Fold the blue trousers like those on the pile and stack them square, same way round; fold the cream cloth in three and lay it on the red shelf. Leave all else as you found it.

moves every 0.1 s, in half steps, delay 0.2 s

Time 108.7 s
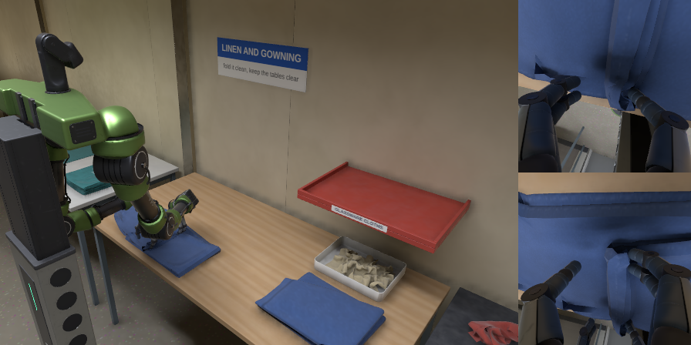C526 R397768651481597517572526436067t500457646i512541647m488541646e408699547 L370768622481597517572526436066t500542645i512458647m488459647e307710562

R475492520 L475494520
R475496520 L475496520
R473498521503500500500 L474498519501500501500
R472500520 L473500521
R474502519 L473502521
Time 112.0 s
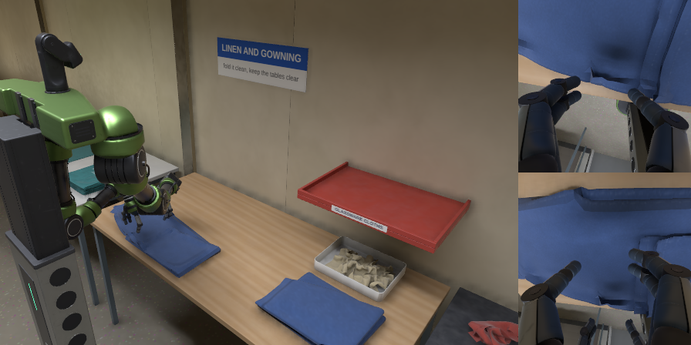C526 R378759668487598512574518435067t500457646i512541647m488541646e400686566 L352760638487598512573518435066t500542645i512458647m488459647e314710563

R515496484 L516498482 B500509500
R517498480 L518498481 B500510500
R521498478 L521498478 B500512500
R522498477 L522498477 B500512500
R525500474 L525498477 B500513500
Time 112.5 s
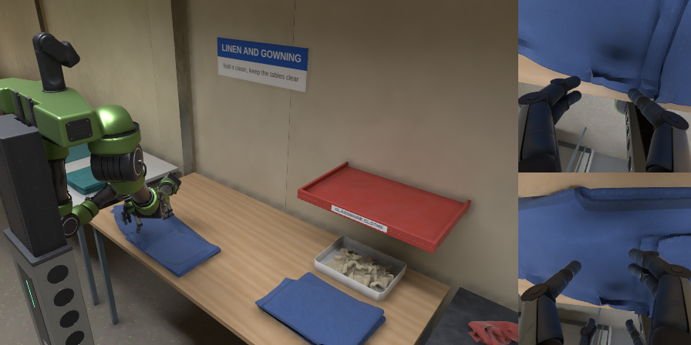C526 R378759668487598512574518435067t500457646i512541647m488541646e397690565 L351759638487598512573518435066t500542645i512458647m488459647e308710565

R527498473 L525498474 B500514500
R528498472 L528498472 B500515500
R528498472 L528500472 B500515500
R530500470 L530500470 B500516500
R531498469 L531500469 B500517500
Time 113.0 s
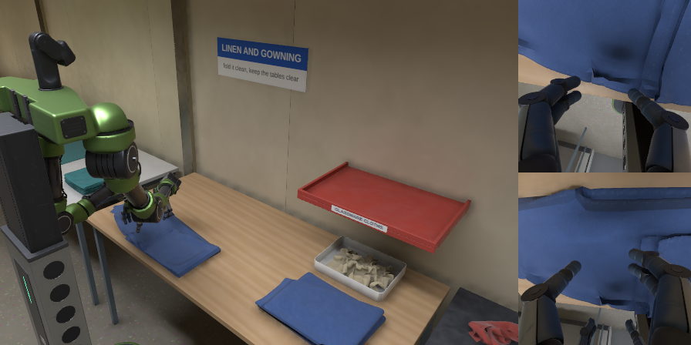C526 R378759668486598512574518435067t500457646i512541647m488541646e394694564 L351759638486598512574518435066t500542645i512458647m488459647e300710570

R533498468 L531498469 B500517500
R533498468 L531498469 B500517500
R533500468 L533498468 B500517500
R533498468 L533498468 B500517500
R533500468 L533498468 B500517500
